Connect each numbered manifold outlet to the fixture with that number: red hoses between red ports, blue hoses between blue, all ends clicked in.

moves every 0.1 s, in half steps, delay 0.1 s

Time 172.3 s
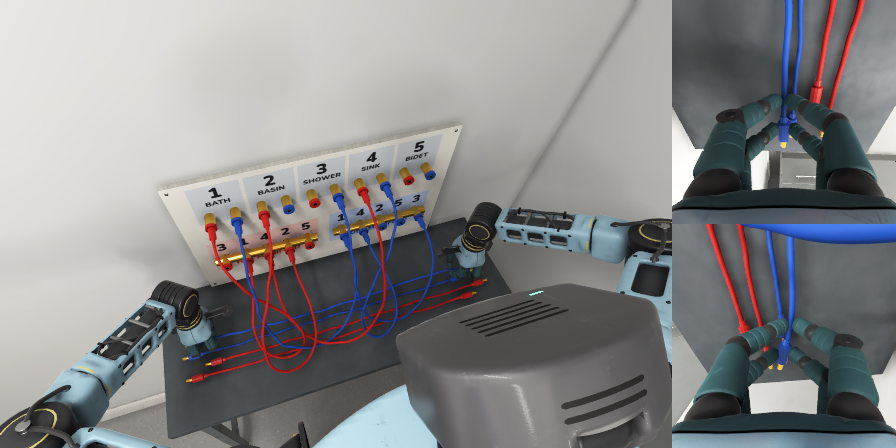C554 R583727377500600500480500598002t518498630i519516630m481512630r481487629e634635334 L423727329500600500533500406002t518509632i519490632m481488631r481512631e409638262

hold
hold
R507494479 L507496477500502500500
R514488456500498500500 L515490454500504500500
R524482426500494500500 L527482421500506500500
R530476400500490500500 L536478394500510500500
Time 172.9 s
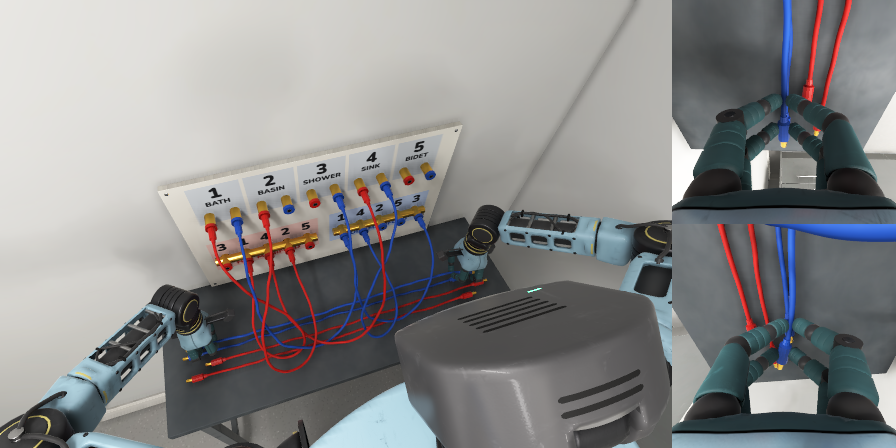C554 R584727374500600500479500598002t518498630i519516630m481512630r481487629e636635333 L424727325500600500531500405002t518509632i519490632m481488631r481512631e409637259

R535478383500484500500 L546478376500516500500
R535478377500478500500 L549478371500522500500
R526472384498470499500 L552470382498530499500
R516462398498462499500 L552456403498536499500
R498446428498456499500 L547440439498542499500
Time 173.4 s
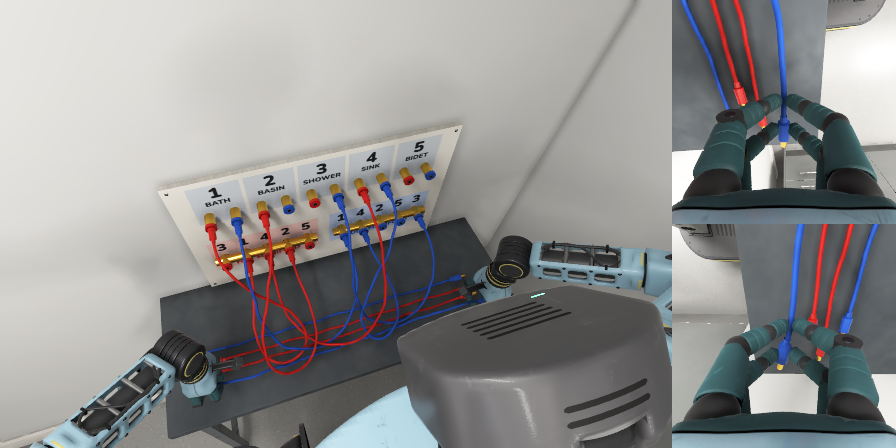C554 R590721350500600501464499593002t518498630i519516630m481512630r481487629e648632317 L434721300500600501517501401002t518509632i519490632m481488631r481512631e408631239

R482436459498454499500 L543424476498544499500
R469426486498452499500 L538414506497546497500
R462422501498452499500 L535408524495546496500
R458420508498452499500 L533406534495546496500
R458420508498452499500 L533404536495546496500
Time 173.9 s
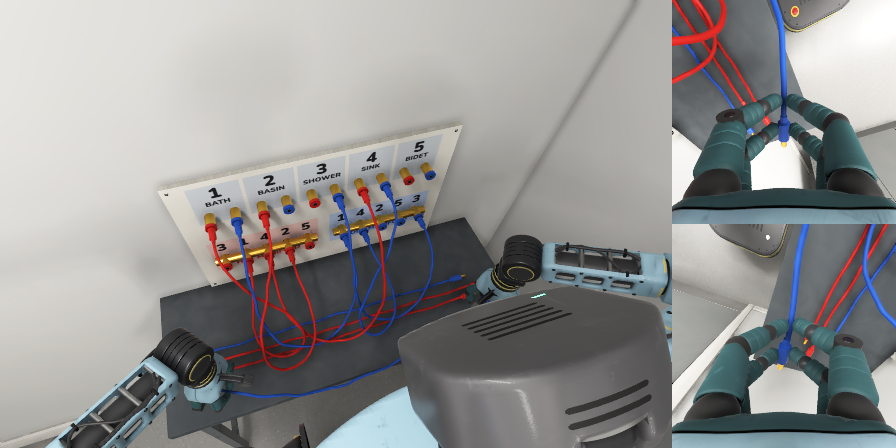C554 R585706343500600501435500576002t518498630i519516630m481512630r481487629e651629312 L442704297501600499485499401002t518509632i519490632m481488631r481512631e409627232

R458424508497452501500 L535406534495546496500
R458428506497452501500 L537410535497544497500
R457438503499452502500 L543418537502542501500
R458448501501452504500e479486540 L546426540504540501500e493490569
R456460499501452504500e478486537 L552436542506538502500e495486576
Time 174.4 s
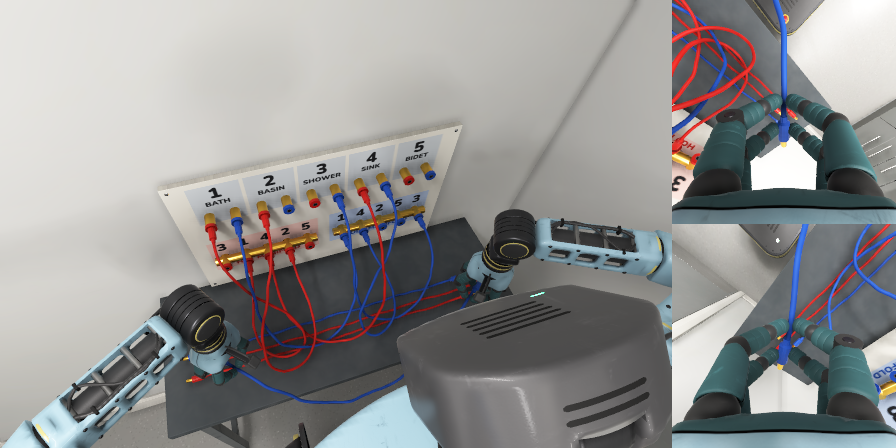C554 R576691345500600500412500548002t518498630i519517631m481512630r481487629e648628319 L450685305501600498454498411002t518509632i519490632m481488631r481512631e408627241

R455468496500452506500e478486537 L556442543504536501500e499484584
R454480494500452506500 L559452544502532501500
R454488492500452506500 L563458545503530499500
R455496490499452508500 L567464546501528498500e518486596
R456498488499452508500 L569468547501528498500e521482593
